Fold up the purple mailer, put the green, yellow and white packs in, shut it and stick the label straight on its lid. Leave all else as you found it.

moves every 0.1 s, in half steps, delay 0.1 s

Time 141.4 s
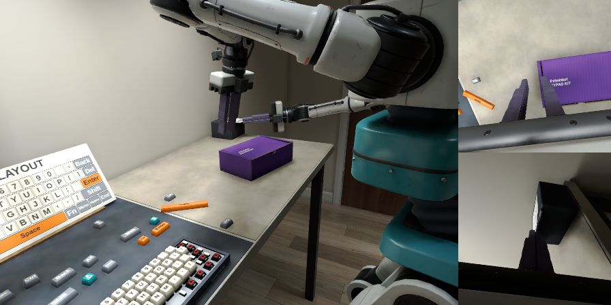C519 R511573559401510507509600499000e630544506 L495557456485598515569500572026e483478376

R523432499
R528426499
R518454498
R506484498
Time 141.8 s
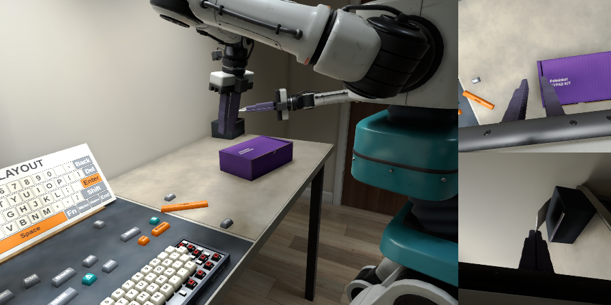C519 R516559559401511507511599499000e641537510 L495557456485598515570500572026e483478376

hold
hold
hold
hold
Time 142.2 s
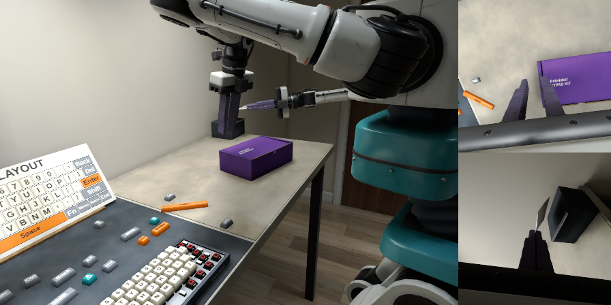C519 R516558559401511507511599499000e642536510 L495557456485598515569500572026e483478376

hold
hold
R501500502
hold
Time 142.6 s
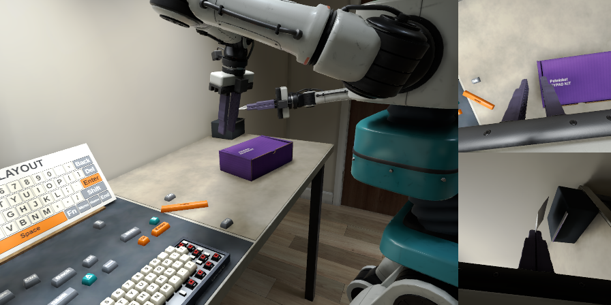C519 R516559559401511507511599499000e642536510 L495557456485598515569500572026e483478376

hold
R498500501
R504500481500502500500
R516500444500504500500
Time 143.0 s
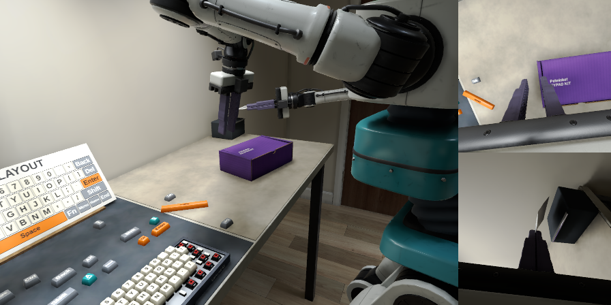C519 R516558559401511507511599499000e642536510 L495557456485598515569500572026e483478376

R524500420500506500500
R524498413500506500500
R523500411500506500500
R523500411500506500500
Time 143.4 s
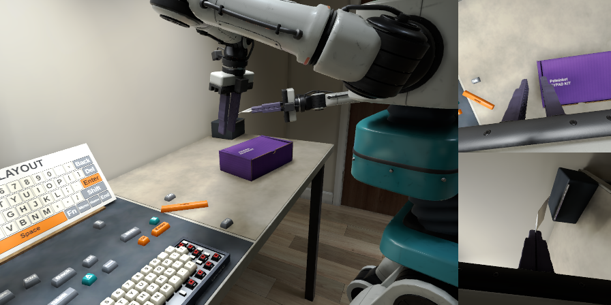C519 R521559542401511512511599499000e655538508 L495557456485598515570500572026e483478376

R523498411500506500500
R523498414500506500500
R523498414500504500500
R523498414500504500500
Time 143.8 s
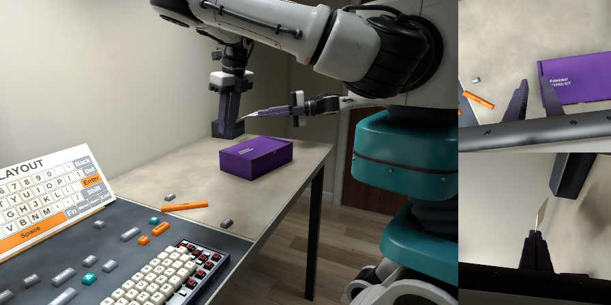C519 R526559522402512517512599498000e665541503 L495557456485598515570500572026e483478376

R522500412500506500500
R521500410501506502500
R517500413501506502500
R515502412498506501500
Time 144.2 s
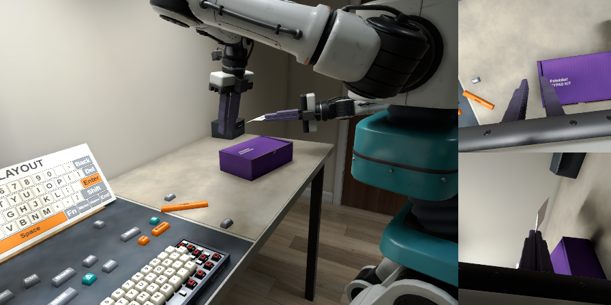C519 R530559502403512522512599498000e670547497 L495557456485598515569500572026e483478376

R511502410498506501500
R506502410501506502500
R503506412501506502500 L511502517
R502512415500506500500 L533504548
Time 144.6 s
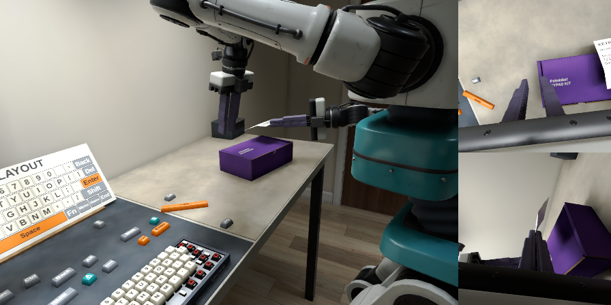C519 R532559482404511527511599498000e668557489 L495557456485598515569500572026e483478376

R503524434 L549506568e530492576
R502542466 L554508572
R501552487500500500500 L552506573
R500546496 L552506573
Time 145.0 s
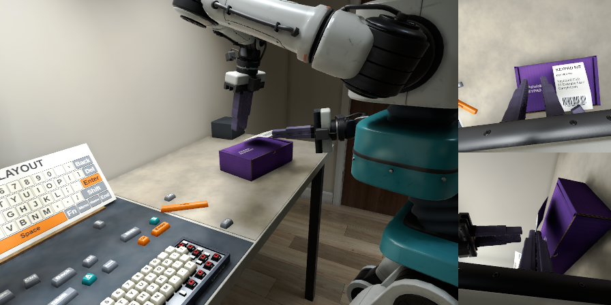C519 R532566470405511529511599497000e665567478 L506558470485598514569501572026e489478390

R500532500 L548516567
L539534556
R500504500 L524534537
L510516515
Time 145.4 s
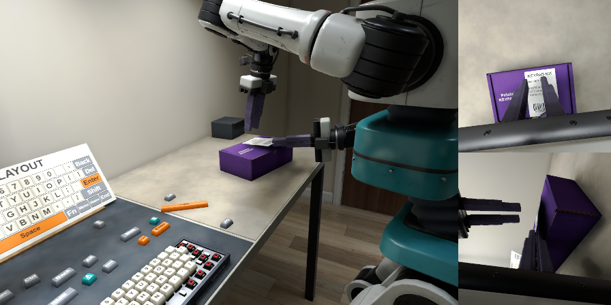C519 R532572470405511529511599497000e667569474 L516564484485598514569501572026e498482405

hold
L500500500
L500500500
L500516500
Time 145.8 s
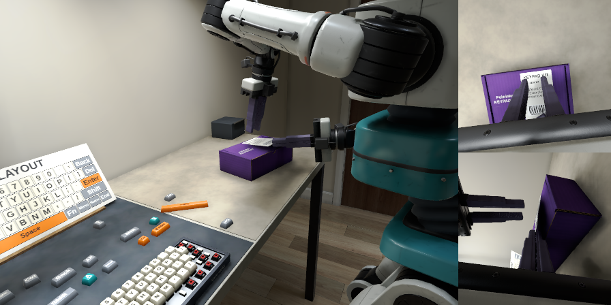C519 R532572470405511529511599497000e667569474 L517565485485598514569500572026e499483407

L500542500
L500554500
L500544500
R500496500500500500513 L500524500
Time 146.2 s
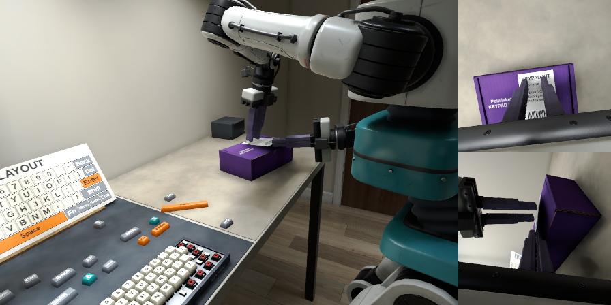C519 R532572470405511529511599497000e667569474 L517573485485598514570500572026e499487408

R500490500
R500490500 L499510498
L499510498
hold
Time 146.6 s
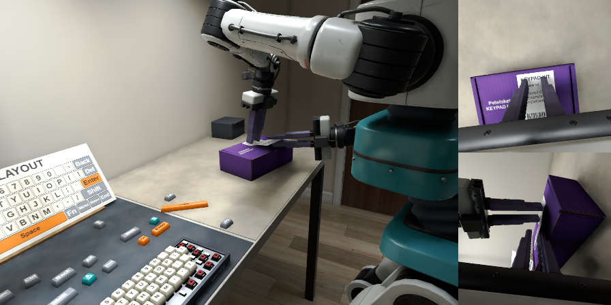C519 R532570470405511529511599497013e667568475 L517574485485598515570500572026e499488408

hold
hold
hold
R504500495
R515500486
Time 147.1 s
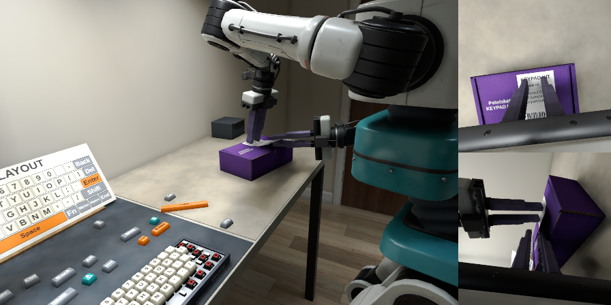C519 R532570470405511529511599497013e667568475 L517574485485598515570500572026e499488409

R523500480
R523500480
R517504482
R510512486499500498500
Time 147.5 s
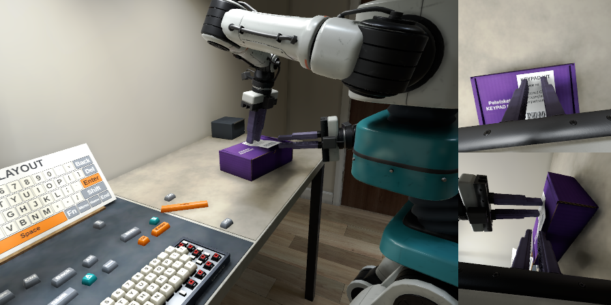C519 R537570466405511529511599497013e670568473 L517574485485598515570500572026e499488409

R500522488497500492500 L506508494
R489538490495500484500 L517508482
R488536493495500484500 L526510474
R493520497 L528510473
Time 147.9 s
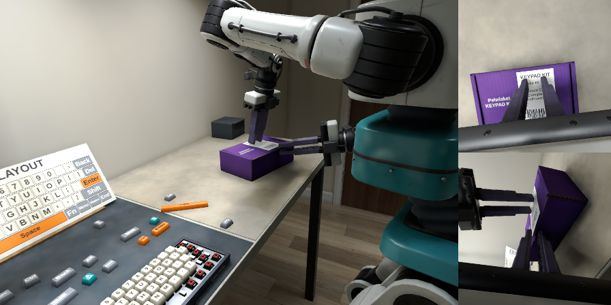C519 R536576463406519529518598494013e669569471 L519574483484598515569500572026e498487408

R497510499 L533510469
L533510469
L533510469
L531510470
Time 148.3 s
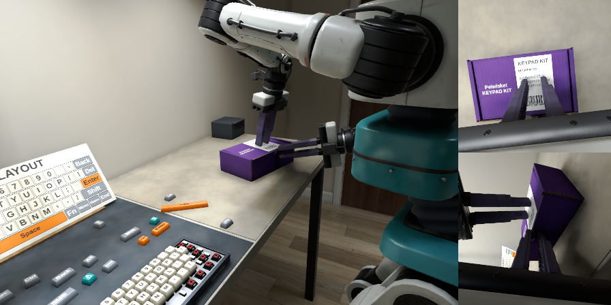C519 R536577462406521529520598494014e668570471 L525575477483597516569500572026e498485407

L532510468e502492499
L533510467e506488501
L528510473e503494501
hold
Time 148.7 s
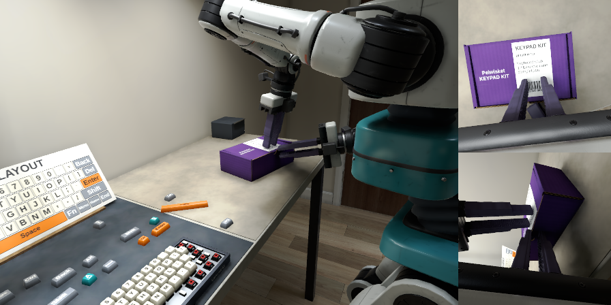C519 R536577462406521529520598494014e668570471 L530575472484597516569500572026e498483406

hold
hold
L504508495
R508500509500488500517 L498486489496500498534
R530496514502470499500 L486444478
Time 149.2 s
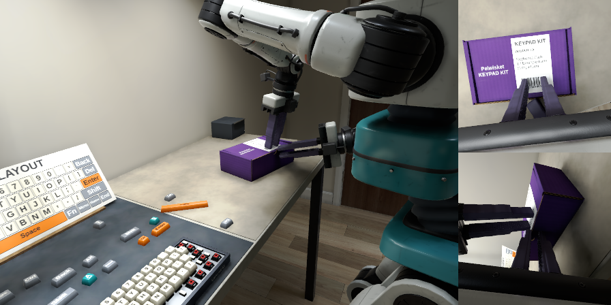C519 R536577462406521529520598494013e668570471 L531575471484597516569500572026e498482406

R552488526502462499500 L461422466
R565480539500466500500 L439440442
R560478542500474500540 L432464435
R546480534500484500531 L443476444
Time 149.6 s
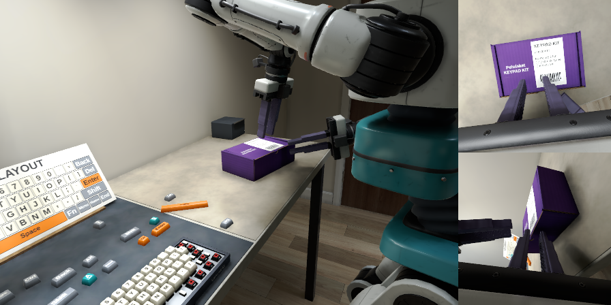C519 R546575468402521506521598499030e683549486 L523563463485598515569500572045e492476394

R538480530498490501500e542450494 L453480454
R536480529498492501500 L456482457
R535478532 L453482454e484492439
R536474537 L450478452
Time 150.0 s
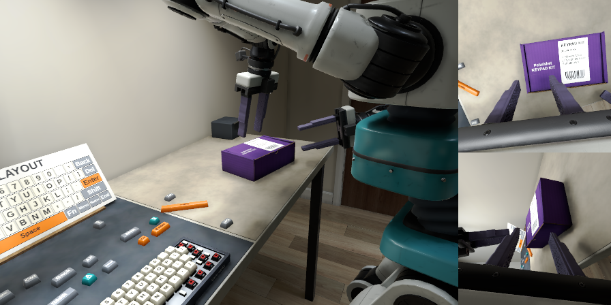C519 R556570475402521495521598501061e694536486 L511558452485598515569500572060e485475378

R538472540 L450478452
R544466546501500502500e543502434 L440476444
R551460553e540502429 L432472435
R539470539503502501500e527500449 L449478450
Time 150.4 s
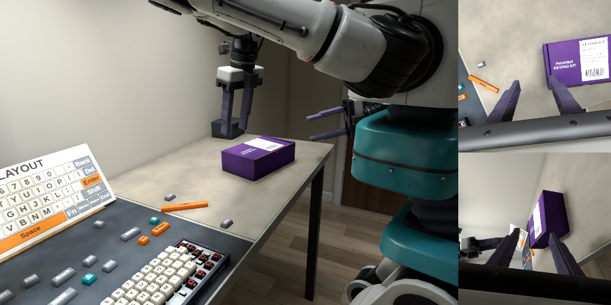C519 R565564483402521494521598501061e703534473 L499553441485598515569500572060e481475362

R516486518e509502477 L480492480
hold
hold
hold
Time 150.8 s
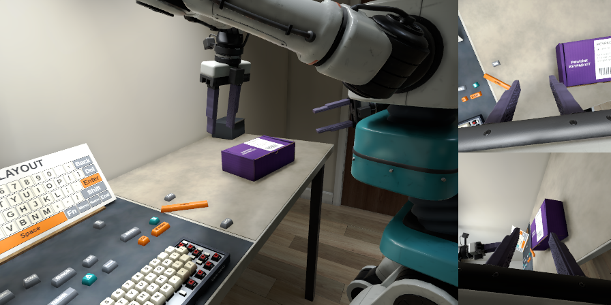C519 R571560488402521495521598502061e707533467 L492550435485598514570500572060e481476353

hold
L500500500
R497500499
hold
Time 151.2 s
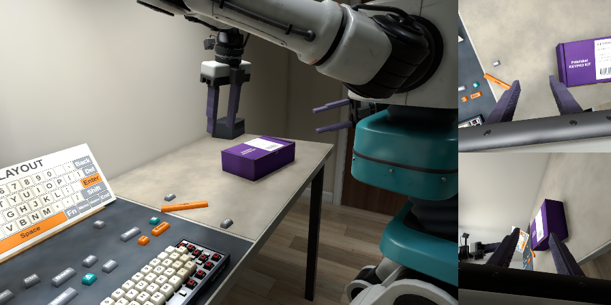C519 R571560488402521495521598502061e707533467 L492550435485598514569500572060e481476354

hold
hold
hold
hold
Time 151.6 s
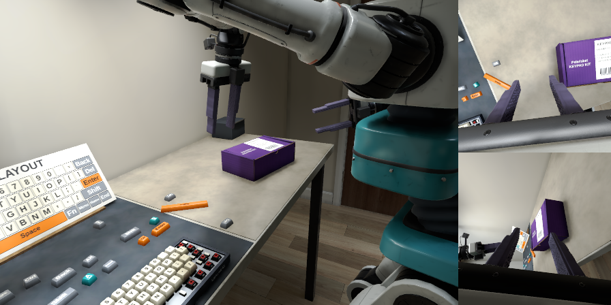C519 R570560488402521495521598502061e706533467 L492550435485598514569500572060e481476353

hold
hold
hold
hold
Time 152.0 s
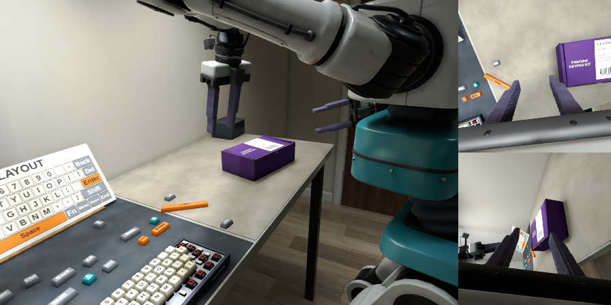C519 R570560488402521495521598502061e706533467 L492550435485598514569500572060e481476353

done
